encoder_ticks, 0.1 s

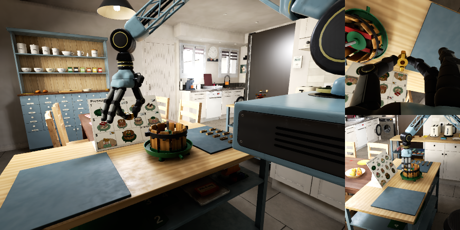R joints 18 45 50 104 -44 53 -46, 684 202 229, 0 -1 -100, -15 99 -1, 20, tips 0 -23 175, 30 99 175, 0 20 177, -30 94 176. Torso joints 610. Camera 8 475 360, 79 -58 -19, -59 -81 -2
2250,2563,2619,3227,1551,2654,1525,20,0,-23,175,30,99,175,0,20,177,-30,94,176,610

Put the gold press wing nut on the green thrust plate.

2350,2587,2665,3238,1503,2669,1286,5,0,5,161,30,99,175,0,-23,151,-30,94,176,611
